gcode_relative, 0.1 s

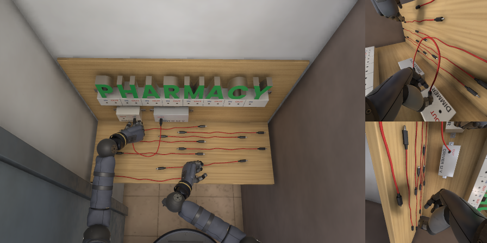R 474 -61 73, 27 -77 -58, 95 31 4, 17, tips 15 25 124, 15 69 125, 7 44 74, -10 41 66, -21 39 59. L 651 236 130, 82 17 -55, -1 96 28, 11, tips 15 -28 125, 15 -66 126, 7 -43 69, -10 -41 64, -22 -39 58. Base. Camera 190 21 1287, 39 1 -92, 2 -100 0

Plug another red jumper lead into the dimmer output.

T1 G91 G1 X-5.2 Y-2.8 Z2.7 A-0.2 B0.0 C-1.2 S16.7
T2 G91 G1 X-6.5 Y-1.9 Z5.6 A0.0 B0.0 C0.0 S17.4
